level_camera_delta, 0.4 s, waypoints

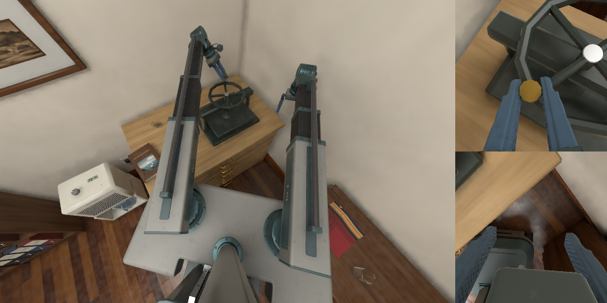R 324 679 584, 0 100 0, 98 0 -21, 80. L -15 637 799, 53 82 -22, -39 0 -92, 21. Camera 1608, 0 90 44, 100 0 0

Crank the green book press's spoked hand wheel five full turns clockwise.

R500500500500500500500 L593500461501499499495
